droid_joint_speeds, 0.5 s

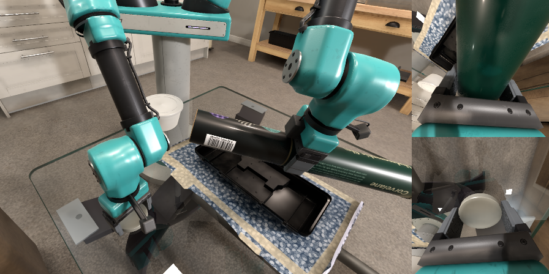R joints -11 98 57 -36 34 -12, 706 3 14, 0 1 -100, 82 -57 0, 76. L joints 15 63 85 -20 40 88, 636 370 193, -16 -16 -97, 98 -11 -14, 72. Camera 975 165 502, -77 2 -63, -3 100 7

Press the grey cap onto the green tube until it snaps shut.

[-0.04, -0.38, 0.40, 0.57, -0.15, -0.29, 0.30, 0.00, 0.00, 0.00, 0.00, 0.00, 0.00, 0.33]
